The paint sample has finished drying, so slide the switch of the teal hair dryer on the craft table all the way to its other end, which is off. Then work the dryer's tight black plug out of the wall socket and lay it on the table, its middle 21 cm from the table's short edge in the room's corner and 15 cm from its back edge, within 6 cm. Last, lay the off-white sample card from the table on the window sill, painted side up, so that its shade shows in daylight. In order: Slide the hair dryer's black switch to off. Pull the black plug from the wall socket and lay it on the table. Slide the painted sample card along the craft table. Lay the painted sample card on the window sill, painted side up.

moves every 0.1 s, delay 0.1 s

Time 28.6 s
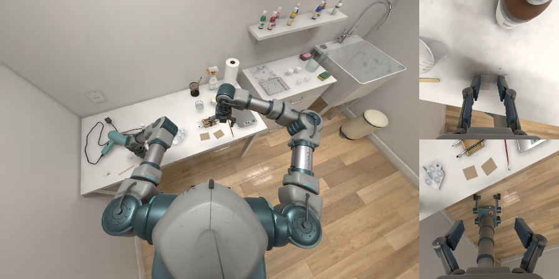C565 R515657348499600500600501497096e589614320 L387740333500600500581500559035e449635326 E502564

L501500499
L501501498
L503501495500502500500
L504501490500504500500
L506501486500506500500
L507501484500507500500
L508501482499508500500
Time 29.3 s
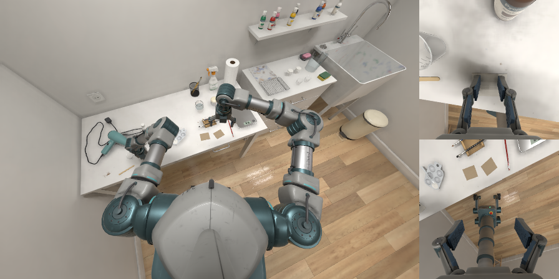C565 R515657348499600500600501497096e589614320 L388740330500600501585500553035e452636326 E502564

L508501481499508500500
L509501480500508500500
L509501480500509500500
L509501480499509500500
L508501480499509500500e507505497
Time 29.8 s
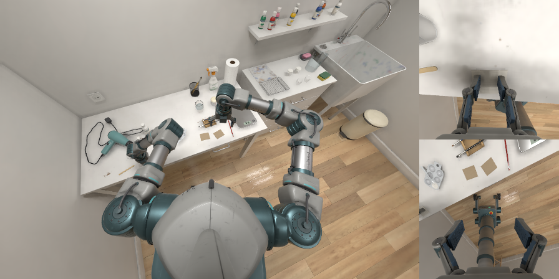C565 R515657348499600500600501497096e589614320 L393740320500600501592500539035e457638325 E502564

L507501482500508500500e506503498
L507501483500507500500
L506501486499506500500
L505501488499505500500
L503501493
